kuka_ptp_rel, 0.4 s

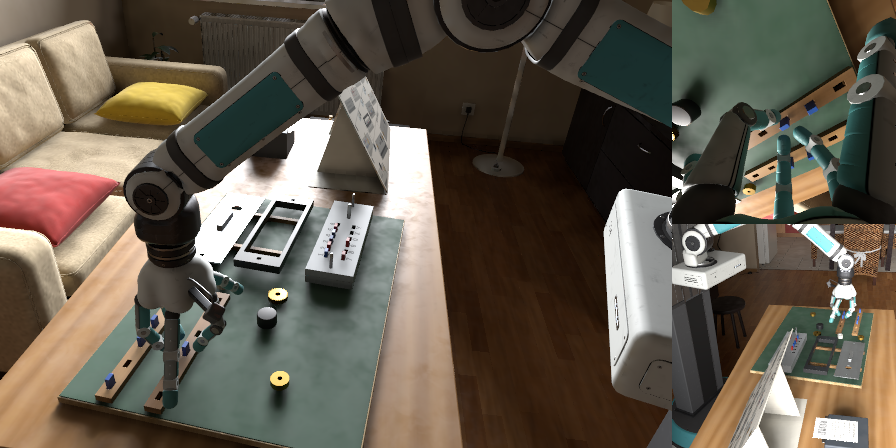R joints -18 59 72 0 49 8, 682 208 46, -1 0 -100, 98 18 -1, 24, tips 0 -20 146, 111 -36 131, 12 17 147, -12 16 147, -112 -37 129. Torso joints 738. Base. Camera 300 638 591, 30 -79 -53, -92 -38 5

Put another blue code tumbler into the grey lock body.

PTP_REL {A1 0.01, A2 0.37, A3 -0.22, A4 0.00, A5 -0.16, A6 -0.01}
GRIP(9.4)
SET_thumb({thumb_x 0.0, thumb_y 5.5, thumb_z 0.7})
SET_middle({middle_x -3.3, middle_y -4.6, middle_z 0.2})
SET_ring({ring_x 3.3, ring_y -4.3, ring_z 0.2})
